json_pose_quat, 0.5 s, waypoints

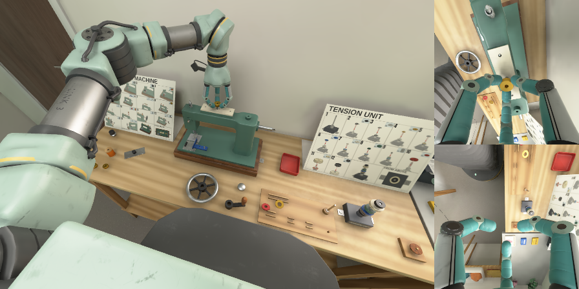R 304 -350 397, 0 0 -100, 86 -51 0, 40, tips 0 -28 133, 24 14 133, -24 14 133. L 610 164 292, 0 0 -100, 97 25 0, 20, tips 0 17 146, 15 -9 146, -16 -10 146. Base. Head 16 51. Camera 100 19 694, 61 17 -77, 27 -96 0
{"right": {"position": [0.304, -0.350, 0.397], "rotation": [0.001, 0.869, 0.495, 0.000], "gripper": 0.040, "thumb": [0.000, -0.028, 0.133], "index": [0.024, 0.014, 0.133], "middle": [-0.024, 0.014, 0.133]}, "left": {"position": [0.610, 0.164, 0.292], "rotation": [0.001, -0.611, -0.792, -0.001], "gripper": 0.020, "thumb": [0.000, 0.017, 0.146], "index": [0.015, -0.009, 0.146], "middle": [-0.016, -0.010, 0.146]}, "base": [0.000, 0.000, 0.000], "head": [0.276, 0.883]}

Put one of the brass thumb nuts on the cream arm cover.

{"right": {"rotation": [0.002, 0.869, 0.495, 0.000], "middle": [-0.025, 0.014, 0.132]}, "left": {"position": [0.610, 0.165, 0.278], "gripper": 0.005, "thumb": [-0.001, 0.008, 0.141], "index": [0.005, -0.003, 0.141], "middle": [-0.007, -0.003, 0.141]}}
